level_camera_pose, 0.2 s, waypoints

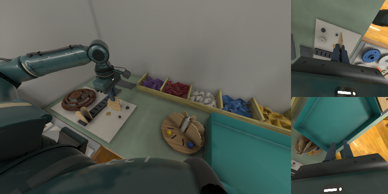R 466 225 59, -1 100 -1, 56 0 -83, 24. L -152 317 335, 0 100 0, -35 0 -94, 4. Base. Head 26 43. Camera 1328, 0 68 73, 100 0 0
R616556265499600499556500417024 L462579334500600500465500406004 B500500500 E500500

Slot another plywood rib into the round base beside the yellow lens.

R617557265499600499556500417024 L478576331501600500470501405000 E500499
